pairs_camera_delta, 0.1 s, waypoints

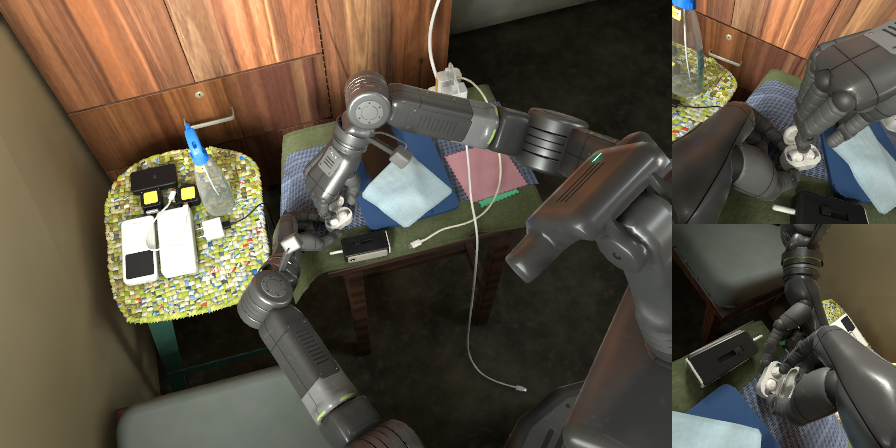R 10 -30 1231, 18 44 88, -78 60 -15, 15, tips 15 26 125, 15 69 125, 6 43 74, -10 40 66, -22 39 60. L -13 4 1254, 76 -16 62, 55 68 -49, 12, tips 14 -29 124, 15 -66 125, 6 -45 62, -10 -43 56, -22 -42 51. Camera 1633, -8 -49 -87

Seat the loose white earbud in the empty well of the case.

R: position x=-1 y=-6 z=-8 rotation rx=+0.0 ry=+0.2 rz=+0.3 grip=-1 thumb thumb_x=+0 thumb_y=+0 thumb_z=+0 index index_x=+0 index_y=+0 index_z=+0 middle middle_x=+0 middle_y=+0 middle_z=-1 little little_x=+0 little_y=+0 little_z=+0 | L: position x=+0 y=+0 z=-1 rotation rx=+0.0 ry=-0.3 rz=-0.4 grip=-12 thumb thumb_x=+1 thumb_y=-9 thumb_z=-2 index index_x=+1 index_y=+8 index_z=-2 middle middle_x=+0 middle_y=+0 middle_z=+0 ring ring_x=+0 ring_y=+1 ring_z=+0 little little_x=+1 little_y=+1 little_z=+1
